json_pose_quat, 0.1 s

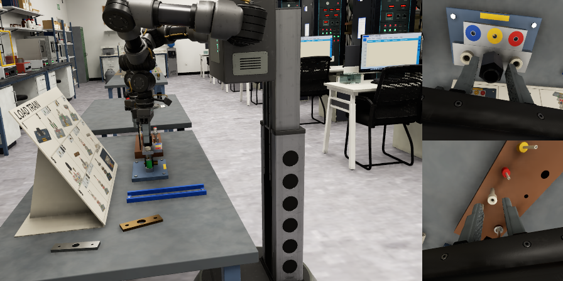R 446 -346 874, 0 0 -100, -69 -73 0, 30. L 401 6 893, 2 -1 -100, 11 99 0, 42. Base. Camera 351 1436 1242, -13 -96 -25, -99 14 -5
{"right": {"position": [0.446, -0.346, 0.874], "rotation": [0.000, -0.929, 0.369, 0.000], "gripper": 0.030}, "left": {"position": [0.401, 0.006, 0.893], "rotation": [0.008, 0.054, 0.999, -0.003], "gripper": 0.042}, "base": [0.000, 0.000, 0.000]}

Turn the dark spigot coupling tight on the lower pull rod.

{"right": {"position": [0.445, -0.346, 0.874]}, "left": {"position": [0.401, 0.005, 0.893], "rotation": [0.008, 0.036, 0.999, -0.003]}}
